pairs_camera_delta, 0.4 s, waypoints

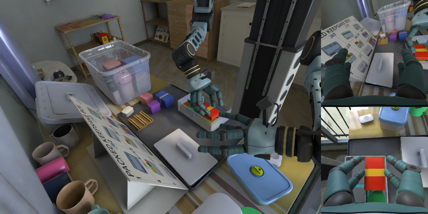R 187 4 628, 46 89 6, -80 44 -41, 52, tips 19 -34 131, 19 34 131, -19 30 131, -19 -30 131. L 139 60 433, -76 -6 65, 63 -32 71, 112, tips 19 66 131, 19 -66 131, -19 -66 131, -19 66 131. Base. Camera 513, -12 -77 -63

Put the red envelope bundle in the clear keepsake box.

R: position x=+0 y=+7 z=+2 rotation rx=+0.1 ry=-0.1 rz=+0.1 grip=+1 thumb thumb_x=+0 thumb_y=-1 thumb_z=+0 index index_x=+0 index_y=+1 index_z=+0 middle middle_x=+0 middle_y=-13 middle_z=-4 ring ring_x=+0 ring_y=+13 ring_z=-4 | L: position x=+0 y=+0 z=+0 rotation rx=+0.0 ry=+0.0 rz=+0.0
